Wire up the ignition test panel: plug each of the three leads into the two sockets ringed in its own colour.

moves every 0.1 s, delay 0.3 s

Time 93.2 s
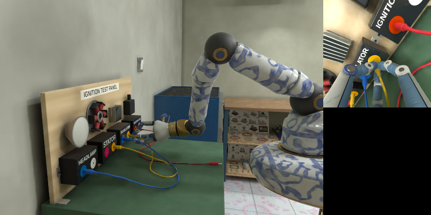C511 R469572498405522523521598495004t500493644i506505645m487510644e541488446

R485497501
R482498502
R481498502
hold
hold
hold
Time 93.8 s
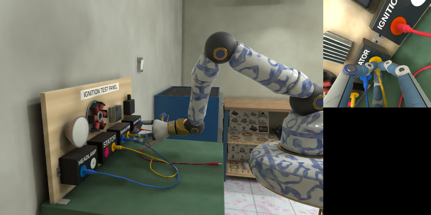C511 R467571498405522522521598495004t500493644i505505645m487509644e541487446

R492500499
R498500497
R500500497
R501500497
R501500497
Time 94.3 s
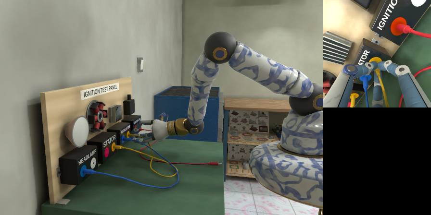C511 R468571498405522522521598495004t500493645i506505645m487509644e541487446

Rt500523484i472483475
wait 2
R500500498t500513493i484491489m515491492
Rt500500501i499500500m501500500
Rt500499500i501500500m499500500
R500499498500500500500t500499499i501500499m499501499
